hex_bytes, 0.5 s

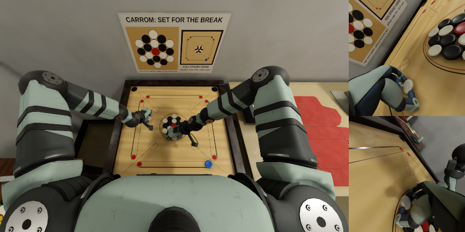R -1 686 220, 1 100 0, -100 1 0, 17, tips 14 19 91, 14 59 91, 6 38 54, -8 36 48. L -155 686 342, 1 100 1, -25 1 -97, 16, tips 14 -20 90, 14 -59 91, 6 -37 62, -8 -34 55. Base. Head 0 62. Camera 683, 0 88 47, 100 0 0

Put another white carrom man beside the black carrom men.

8DB7A37ED7EC8067FCBA77F47D88017F38287FD8008068158007F380E7FB8007FC800800800DBF8027C77F680181B7F58007FF7C48018047DC800800800800800
